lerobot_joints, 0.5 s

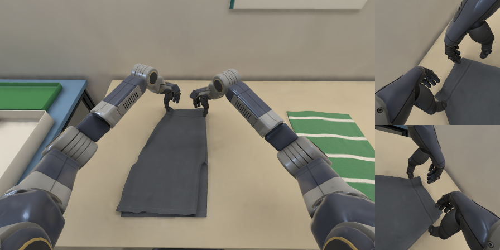R joints 17 57 -58 63 44 -65 8, 632 -58 875, -8 1 -100, 89 45 -7, 50, tips 14 14 124, 21 79 126, 4 80 125, -13 80 122, -27 82 109. L joints 15 62 -59 53 52 -61 -1, 662 69 877, -7 -1 -100, -87 49 6, 50, tips 15 -14 124, 21 -79 126, 4 -79 125, -13 -80 122, -27 -81 109. Torso joints 583. Base. Head 0 52. Camera 110 0 1437, 61 0 -79, 0 -100 0
{"right_j1.pos": 16.7, "right_j2.pos": 57.3, "right_j3.pos": -58.1, "right_j4.pos": 62.9, "right_j5.pos": 44.3, "right_j6.pos": -65.2, "right_j7.pos": 7.8, "right_grip.pos": 52, "right_thumb_x.pos": 14.5, "right_thumb_y.pos": 14.4, "right_thumb_z.pos": 124.4, "right_index_x.pos": 21.0, "right_index_y.pos": 79.1, "right_index_z.pos": 125.6, "right_middle_x.pos": 4.1, "right_middle_y.pos": 79.7, "right_middle_z.pos": 125.2, "right_ring_x.pos": -12.6, "right_ring_y.pos": 79.8, "right_ring_z.pos": 121.6, "right_little_x.pos": -27.3, "right_little_y.pos": 81.6, "right_little_z.pos": 109.4, "left_j1.pos": 15.2, "left_j2.pos": 62.0, "left_j3.pos": -59.0, "left_j4.pos": 53.1, "left_j5.pos": 52.4, "left_j6.pos": -60.9, "left_j7.pos": -0.7, "left_grip.pos": 52, "left_thumb_x.pos": 15.1, "left_thumb_y.pos": -14.3, "left_thumb_z.pos": 124.4, "left_index_x.pos": 21.0, "left_index_y.pos": -79.0, "left_index_z.pos": 125.6, "left_middle_x.pos": 3.9, "left_middle_y.pos": -79.1, "left_middle_z.pos": 125.3, "left_ring_x.pos": -12.8, "left_ring_y.pos": -80.1, "left_ring_z.pos": 122.0, "left_little_x.pos": -27.1, "left_little_y.pos": -81.4, "left_little_z.pos": 108.8, "t1.pos": 582.6, "forward.pos": 0.0, "left.pos": 0.0, "turn_left.pos": 0.0, "pan.pos": 0.0, "tilt.pos": 52.0}

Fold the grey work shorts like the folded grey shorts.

{"right_j1.pos": 7.9, "right_j2.pos": 60.6, "right_j3.pos": -54.7, "right_j4.pos": 42.2, "right_j5.pos": 49.1, "right_j6.pos": -55.4, "right_j7.pos": -1.6, "right_grip.pos": 52, "right_thumb_x.pos": 14.1, "right_thumb_y.pos": 14.2, "right_thumb_z.pos": 124.1, "right_index_x.pos": 21.0, "right_index_y.pos": 78.9, "right_index_z.pos": 125.6, "right_middle_x.pos": 3.8, "right_middle_y.pos": 80.4, "right_middle_z.pos": 125.2, "right_ring_x.pos": -12.6, "right_ring_y.pos": 80.0, "right_ring_z.pos": 121.6, "right_little_x.pos": -27.2, "right_little_y.pos": 81.8, "right_little_z.pos": 109.4, "left_j1.pos": 9.6, "left_j2.pos": 61.7, "left_j3.pos": -57.7, "left_j4.pos": 42.1, "left_j5.pos": 52.4, "left_j6.pos": -54.6, "left_j7.pos": -2.5, "left_grip.pos": 52, "left_thumb_x.pos": 15.2, "left_thumb_y.pos": -13.9, "left_thumb_z.pos": 124.4, "left_index_x.pos": 21.0, "left_index_y.pos": -79.0, "left_index_z.pos": 125.7, "left_middle_x.pos": 3.9, "left_middle_y.pos": -78.2, "left_middle_z.pos": 124.8, "left_ring_x.pos": -12.8, "left_ring_y.pos": -80.1, "left_ring_z.pos": 122.0, "left_little_x.pos": -27.1, "left_little_y.pos": -81.4, "left_little_z.pos": 108.8, "t1.pos": 582.5, "forward.pos": 0.1, "left.pos": 0.0, "turn_left.pos": 0.0, "pan.pos": 0.1, "tilt.pos": 52.0}
